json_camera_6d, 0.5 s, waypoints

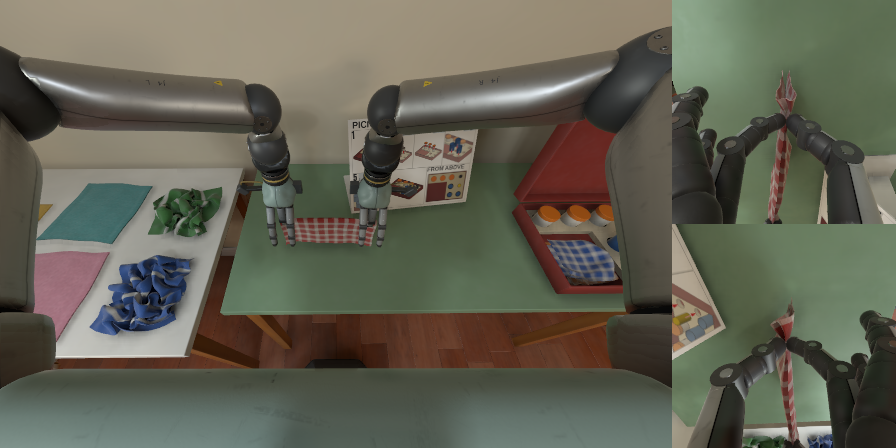R 89 -18 654, -1 57 82, -1 82 -57, 0, tips 0 -7 146, 23 78 145, 0 10 148, -23 77 145. L -133 -19 657, 0 58 81, 0 -81 58, 0, tips 0 12 145, 23 -77 145, 0 -6 147, -23 -78 145. Base. Head 0 54. Camera 669, 0 -58 -81
{"right": {"position": [0.089, -0.018, 0.654], "rotation": [1.000, 0.016, -0.003, -0.015, 0.822, -0.569], "gripper": 0.000, "thumb": [0.000, -0.007, 0.146], "index": [0.023, 0.078, 0.145], "middle": [0.000, 0.010, 0.148], "ring": [-0.023, 0.077, 0.145]}, "left": {"position": [-0.133, -0.019, 0.657], "rotation": [-1.000, -0.006, -0.001, 0.004, -0.812, 0.584], "gripper": 0.000, "thumb": [0.000, 0.012, 0.145], "index": [0.023, -0.077, 0.145], "middle": [0.000, -0.006, 0.147], "ring": [-0.023, -0.078, 0.145]}, "base": [0.000, 0.000, 0.000], "head": [-0.001, 0.948]}

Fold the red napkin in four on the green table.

{"right": {"position": [0.089, -0.004, 0.656], "rotation": [1.000, 0.014, -0.004, -0.014, 0.822, -0.569], "gripper": 0.000, "thumb": [0.000, 0.002, 0.142], "index": [0.023, 0.078, 0.145], "middle": [0.000, -0.005, 0.141], "ring": [-0.023, 0.078, 0.145]}, "left": {"position": [-0.134, -0.006, 0.658], "rotation": [-1.000, -0.005, -0.001, 0.004, -0.812, 0.584], "gripper": 0.000, "thumb": [0.000, 0.003, 0.142], "index": [0.023, -0.078, 0.145], "middle": [0.000, 0.008, 0.141], "ring": [-0.023, -0.078, 0.145]}, "base": [0.000, 0.000, 0.000], "head": [-0.001, 0.948]}
